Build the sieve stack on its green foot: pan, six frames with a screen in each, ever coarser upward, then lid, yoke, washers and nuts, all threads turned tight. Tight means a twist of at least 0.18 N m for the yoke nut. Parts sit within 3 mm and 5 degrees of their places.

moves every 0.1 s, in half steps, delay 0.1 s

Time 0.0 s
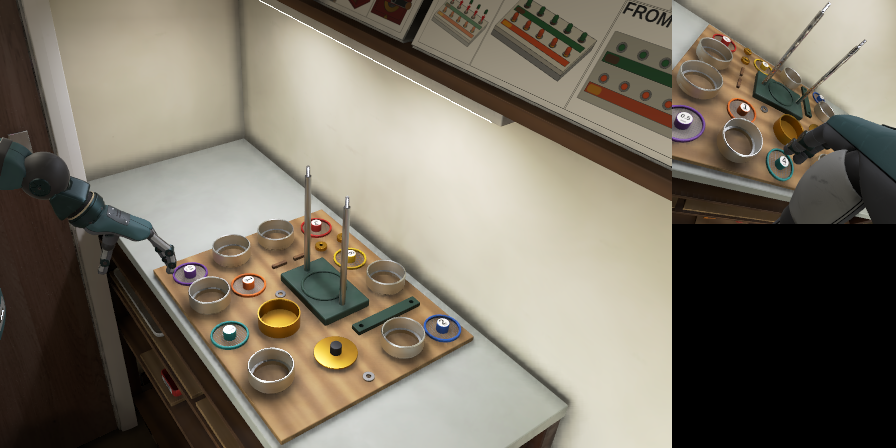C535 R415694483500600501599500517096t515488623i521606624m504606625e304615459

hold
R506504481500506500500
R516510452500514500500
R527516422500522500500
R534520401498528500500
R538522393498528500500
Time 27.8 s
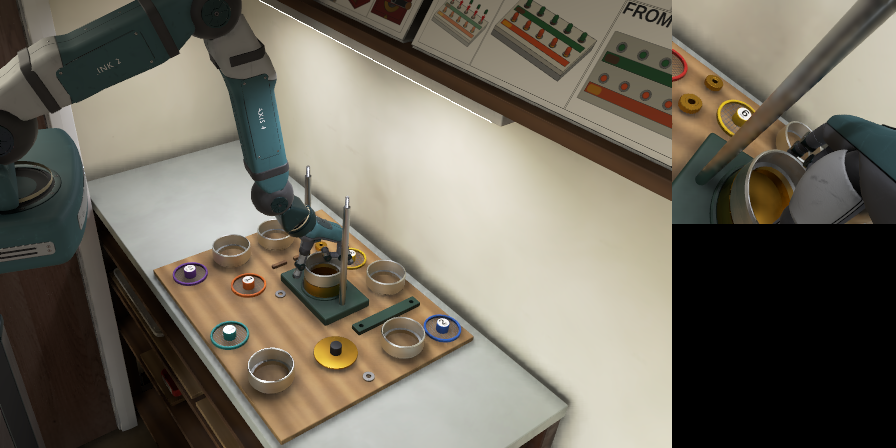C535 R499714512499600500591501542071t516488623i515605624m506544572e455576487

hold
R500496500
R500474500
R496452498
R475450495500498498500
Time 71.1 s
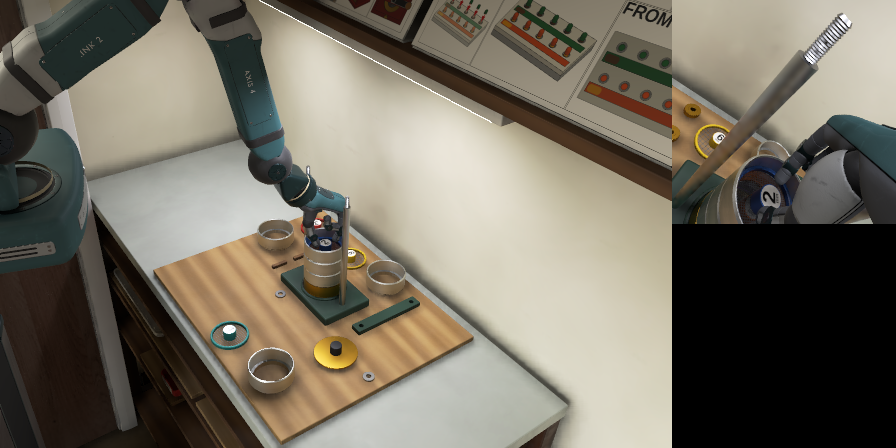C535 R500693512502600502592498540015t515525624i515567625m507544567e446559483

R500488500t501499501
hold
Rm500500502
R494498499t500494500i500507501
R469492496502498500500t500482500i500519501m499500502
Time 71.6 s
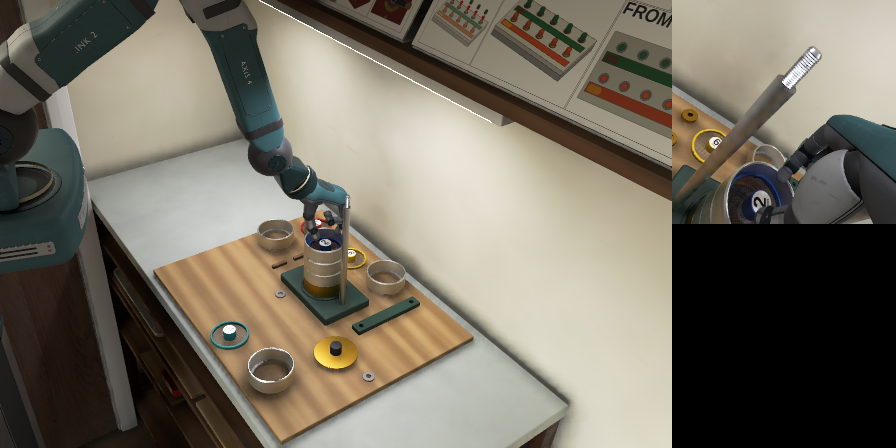C535 R500691512501600502592498540019t515523625i515570625m507544571e445557482

R441486495504498498500t500471500i500529500m499500502
R415490494504496498500i500524499m500499502
R403500498504492498500t500485499
R409510511504490498500
R423520527502486500500
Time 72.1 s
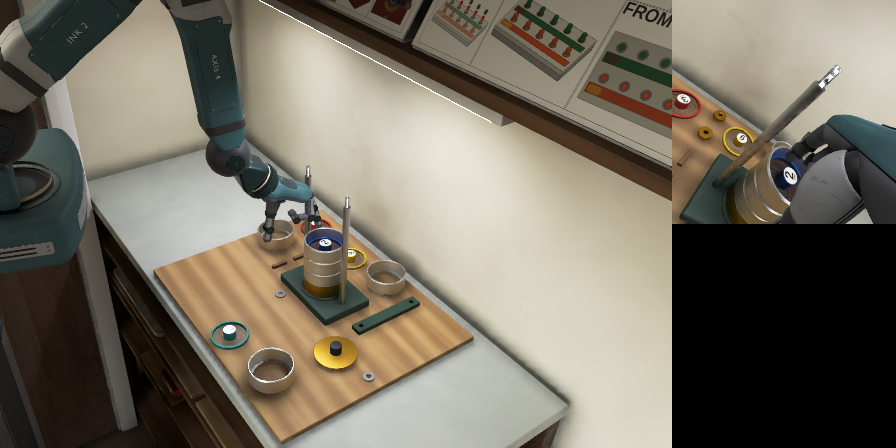C535 R479690511504600506589494545063t515494625i515600625m506543574e440553485

R446530553498480502500
R465534577496476502500
R481536593496476502500
R490538602496476502500
R496540605496478502500
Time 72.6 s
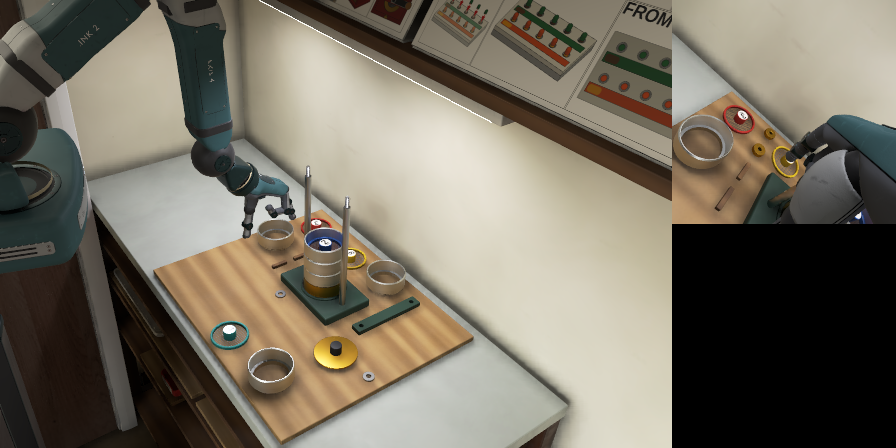C535 R471699531502600503578497562063t515493624i515600625m506543574e438561499

R500542605496480502500
R502546598496482500500
R500548587498484500500
R499548561498490500500
R500542534500494500500
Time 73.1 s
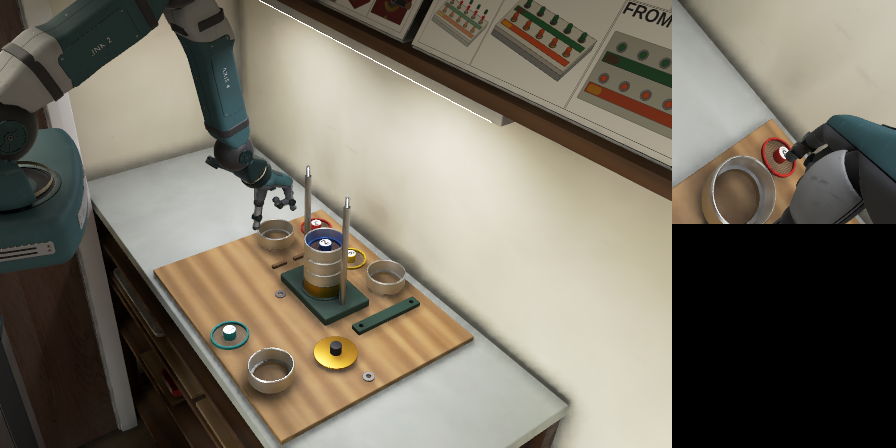C535 R471712554500600499568501574063t515493624i515600625m506543574e437575511

R500524514
hold
hold
R500500500
R500502500
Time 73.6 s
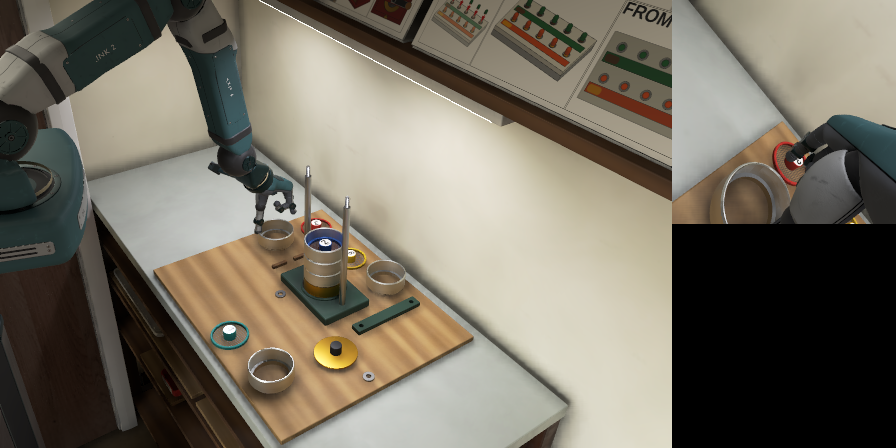C535 R471715556500600500567500574063t515493624i515600625m506543574e437578513

R500508498
R498518498500502500500
R500530498
R500538500
R500536500500500500500
